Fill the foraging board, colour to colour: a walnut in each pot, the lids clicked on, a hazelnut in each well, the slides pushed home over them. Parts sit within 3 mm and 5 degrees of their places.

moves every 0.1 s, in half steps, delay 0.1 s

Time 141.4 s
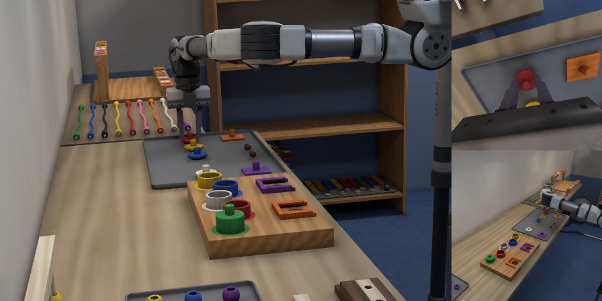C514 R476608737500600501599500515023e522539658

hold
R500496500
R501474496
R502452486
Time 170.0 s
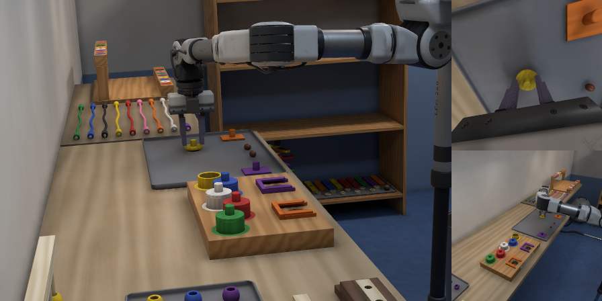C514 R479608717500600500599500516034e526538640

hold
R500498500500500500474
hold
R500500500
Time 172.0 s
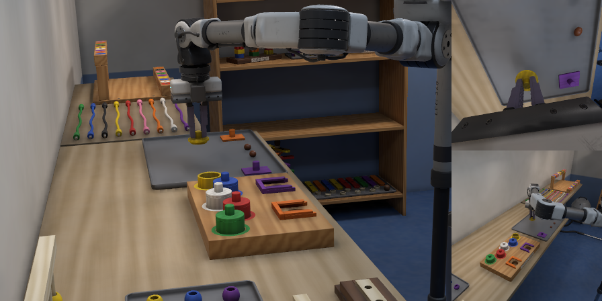C514 R485591665499600500599500516015e551528603

R513486386
R514486387
R516488386
R514490384e560506462
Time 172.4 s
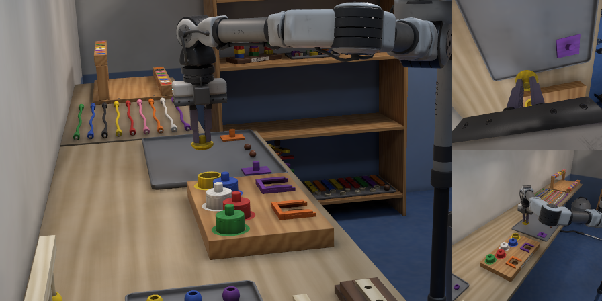C514 R488588641500600500599500515015e565527593

R513492389
R512498396
R509506417
R506514442
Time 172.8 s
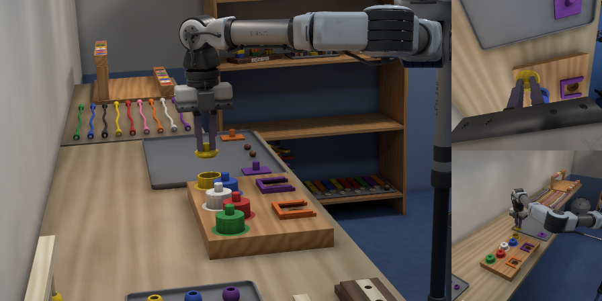C514 R491588619500600500599500515015e576529587

R504512469
hold
hold
hold
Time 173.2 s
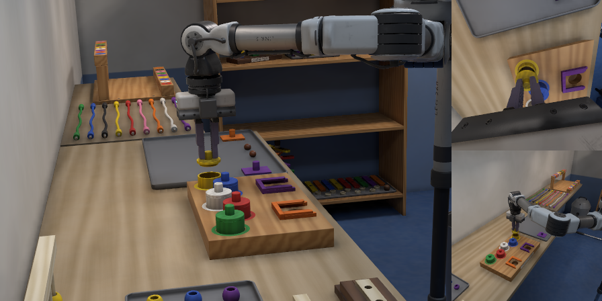C514 R491590615500600500599500515015e577530586

hold
hold
R499500501
hold
R499500501
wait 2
R500516500
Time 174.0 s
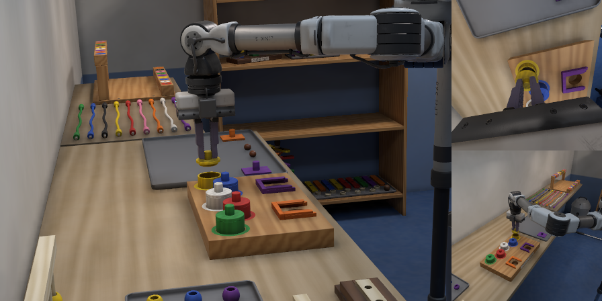C514 R491590615500600500599500516015e577530586

R501532499501502499500
R501534499
R500524500
R500520500
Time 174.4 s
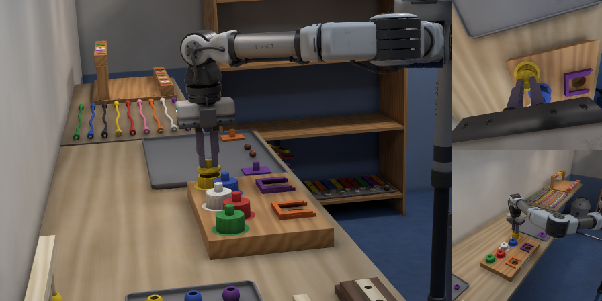C514 R491595615500600501599500515015e576533586

R500520500
R500522500
R500528500
R500528500
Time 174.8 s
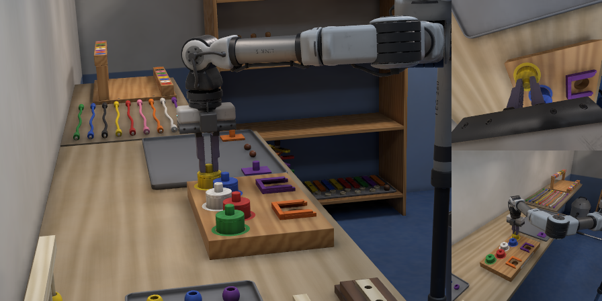C514 R491597615500600500599500515015e576534586

R500522500
R500512500
R500502500
R500500500
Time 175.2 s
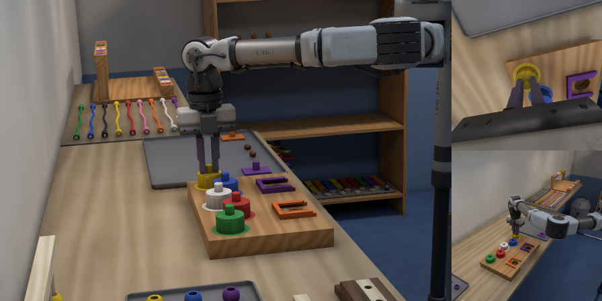C514 R491597615500600500599500515015e577534586

hold
hold
R500500500500500500516
hold
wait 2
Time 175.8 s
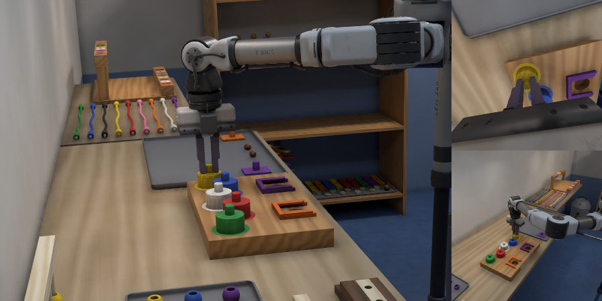C514 R491597615500600501599500515027e577534586

hold
hold
R500488500
R500462500
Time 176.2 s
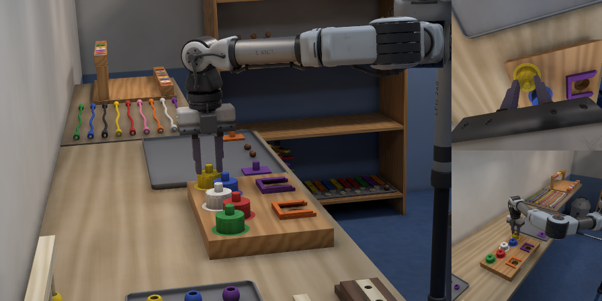C514 R491596615500600501599500515031e577533586

R504446517
R514442547
R524462575
R530488593
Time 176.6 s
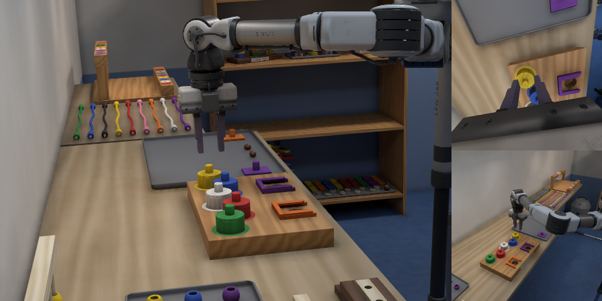C514 R494586624500600500599500515031e577527587

R532512600500498500500
R532520603
R533524601
R533524601
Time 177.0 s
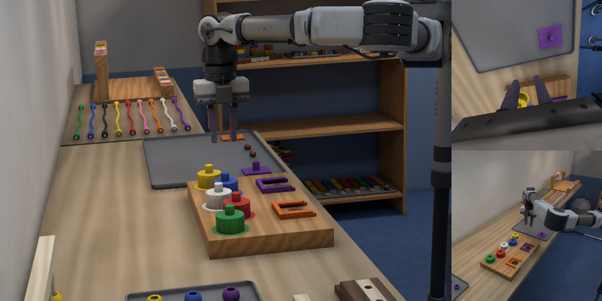C514 R501589646500600500599500515031e572526589

R533524601
R532522603
R532522603
R532524600500500500500
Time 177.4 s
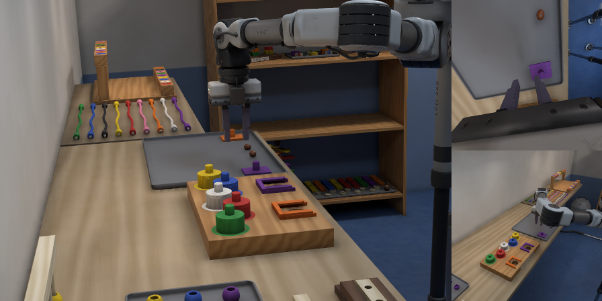C514 R508594667500600500599500516031e562526595

R530524599e439510545
R529522597e439514548
R526522585
R521522564
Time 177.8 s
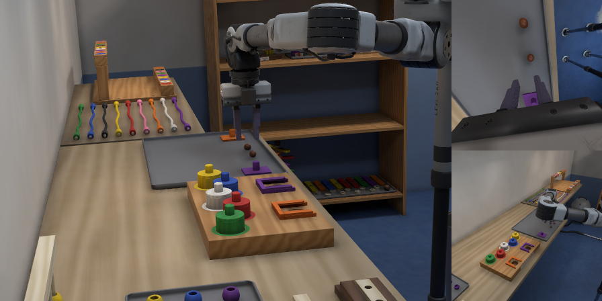C514 R514599687500600500599500516031e549528605

R514516539
R507508517
hold
hold
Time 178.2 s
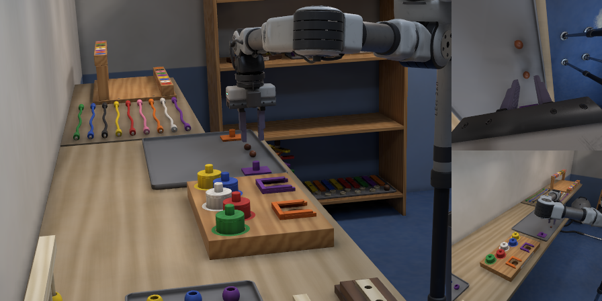C514 R516601692500600500599500516031e546529608

hold
R500524500500496500500
R499544499500492500500
R499544499
R500532500
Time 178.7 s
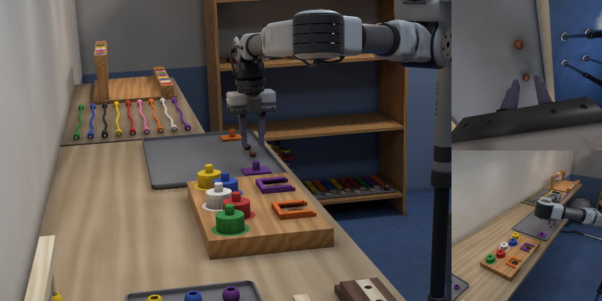C514 R516607692500600500598500519031e545532608

R500516500
R500506500
hold
hold
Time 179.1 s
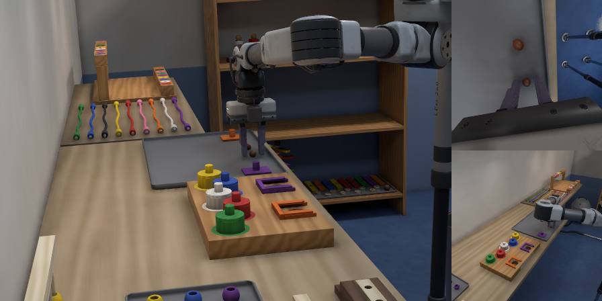C514 R516610692500600500598500519031e545534608

R500500500500500500480
hold
hold
hold
hold
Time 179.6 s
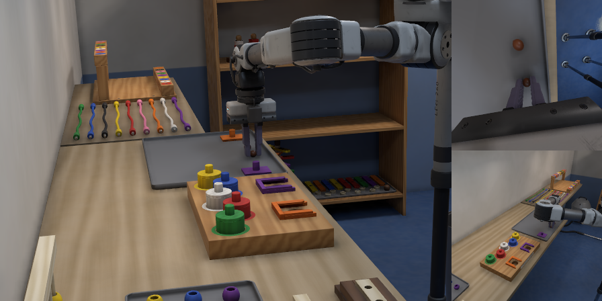C514 R516610692500600500598500519015e545534608

hold
R500494500500500500495
R500472497500500500504
R502450489
R506444457
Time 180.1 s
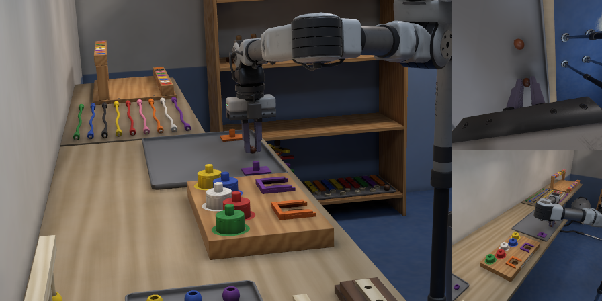C514 R516604691500600500598500519015e546531607

R509450420500502500500
R511464397
R514476390
R516484389
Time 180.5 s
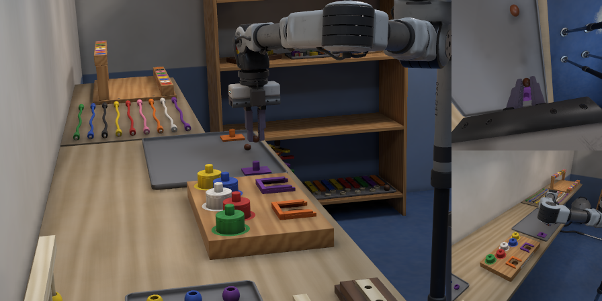C514 R518596672500600500598500518015e564526594

R514488387
R513490386
R513492389499502499500e593510462
R513492389
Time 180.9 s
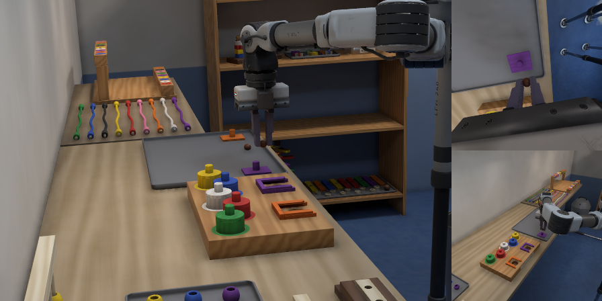C514 R521594648500600500598500518015e585527584

R513492386
R513492386500500500500
R514494387
R514496387500502500500
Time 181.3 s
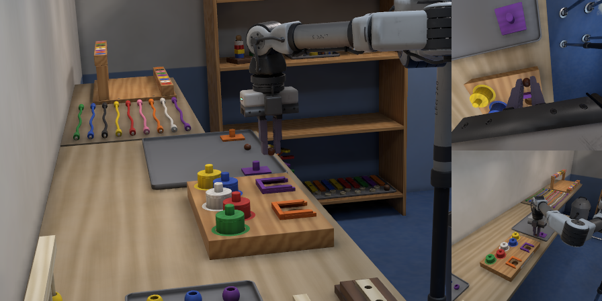C514 R524592624500600501599500517015e603529580

R514498387
R513500389
R513500389499500499500
R513500386
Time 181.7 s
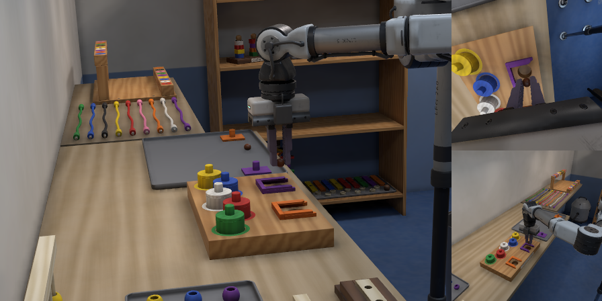C514 R527592600500600501599500516015e615530579

R514502387
R513504392500502500500
R511506400
R509514420
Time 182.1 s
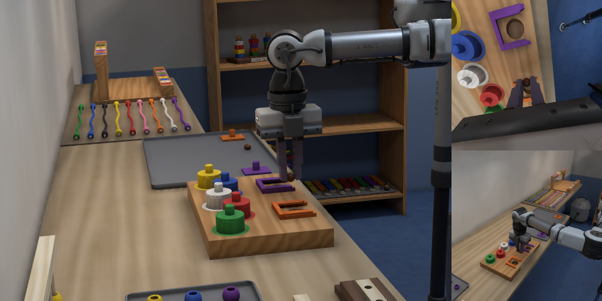C514 R529593577500600501599500515015e620532579

R507524447
R503538473
R501544493
R500538500
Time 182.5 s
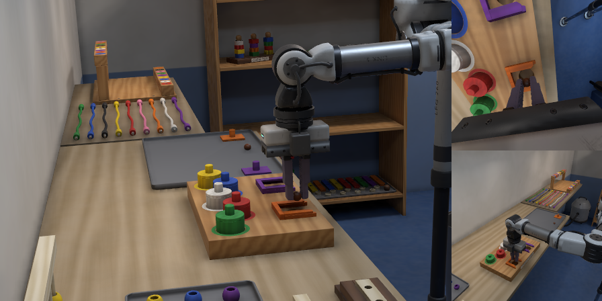C514 R530600569500600501599500515015e620536579

R499528501
R499516501
hold
hold
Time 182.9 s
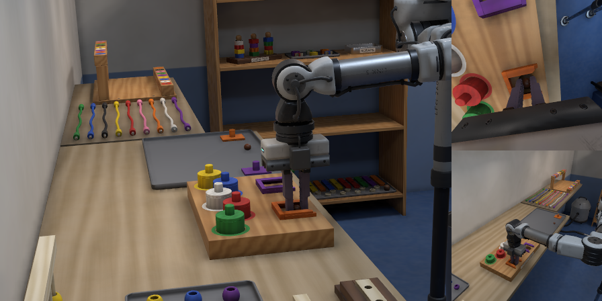C514 R530604570500600500599500515015e620538579

R500500500500500500515
hold
hold
hold
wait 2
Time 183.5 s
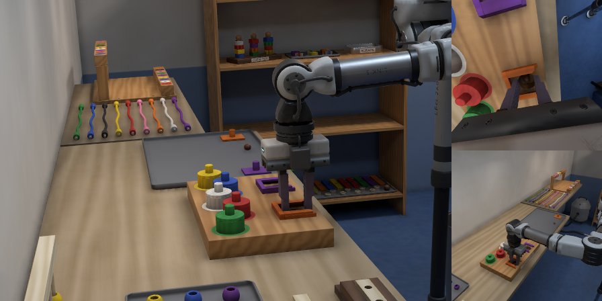C514 R530604570500600500599500515030e620538579

hold
hold
hold
hold
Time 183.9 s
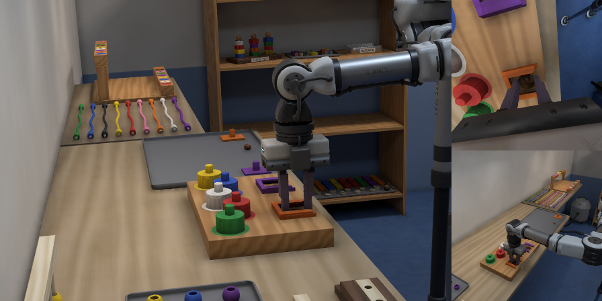C514 R530604570500600500599500515030e620538579

R500476503500498500500
R499452510500494500500
R495448541500490500500
R491460577500488500500e493482502
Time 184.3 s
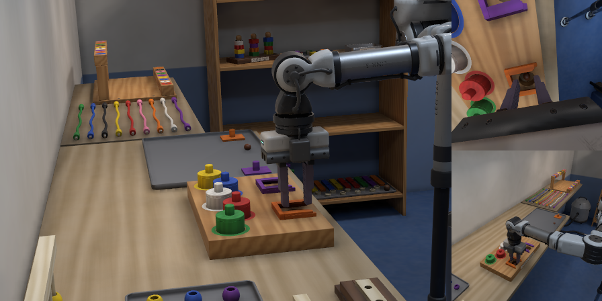C514 R530597571500600500598500518030e620534579

R488478599500486500500
R487494606500484500500
R487500606500484500500
R485500607500486500500
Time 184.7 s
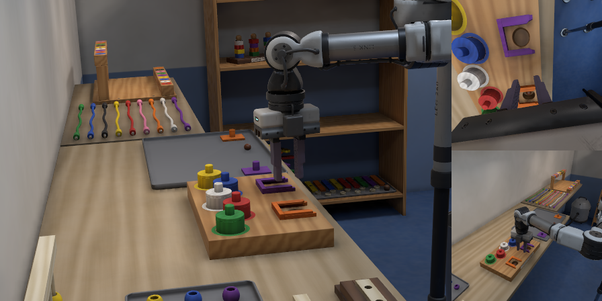C514 R527594592500600500596500529030e616531579

R485500607500486500500
R485500607501486501500
R487500606501484501500
R488502607501484499500
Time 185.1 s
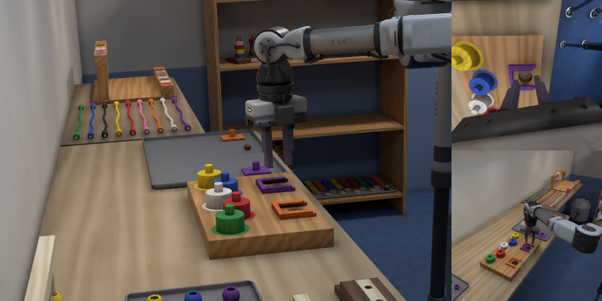C514 R524593615500600500592501538030e606529580

R487504608501486499500
R485506607500486500500
R487506606501484501500
R487506606501484501500
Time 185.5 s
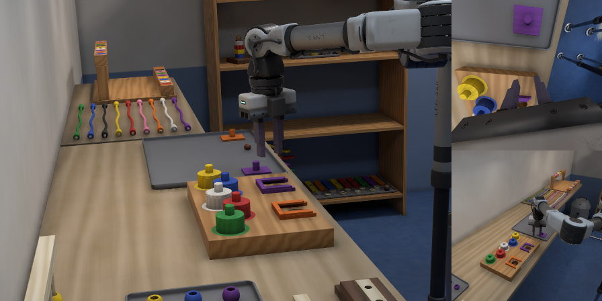C514 R522594638500600500587500548030e590526582

R485508607500486500500
R485508607500486500500
R487508606501486501500
R487508606501484501500e409504548
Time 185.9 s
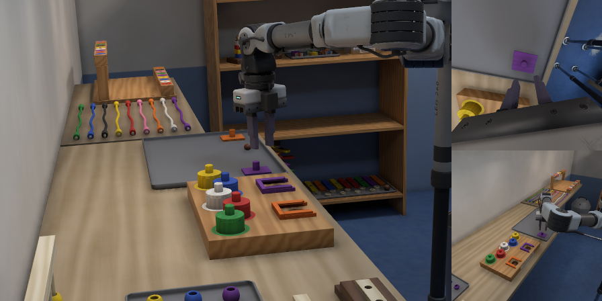C514 R519596660500600500582500558030e571525590

R485508607501484501500e407508557
R485508607500486500500
R487508608500486500500
R487506606501484501500
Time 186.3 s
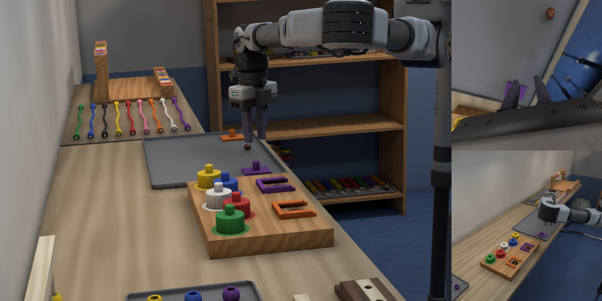C514 R516598683501600500575500566030e551526604

R486508603501486501500
R489508597501486501500
R492512578500488500500
R494514556500490500500
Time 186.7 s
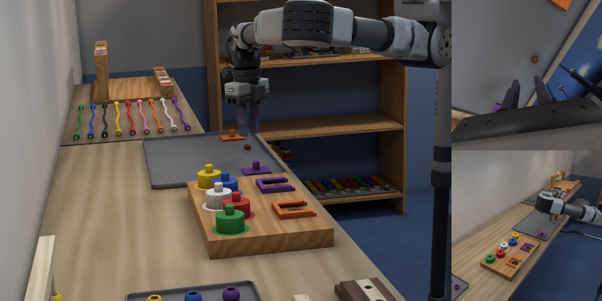C514 R514599704500600500567500574030e537526620

R496508529501494501500
hold
R500500500
R500500500500500500500
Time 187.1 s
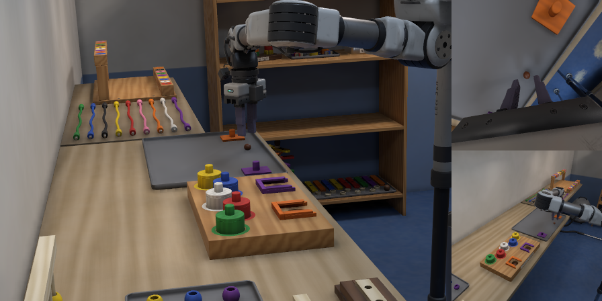C514 R513601710500600500564500577030e535527623

R500504500
R501524499500498500500
R501542499
R501544499
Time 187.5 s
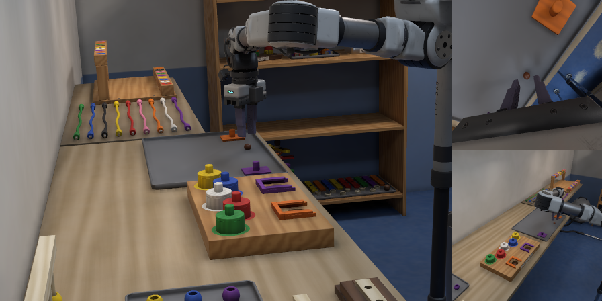C514 R513604709500600500564500577030e535529623

R500532500
R500516500
hold
hold
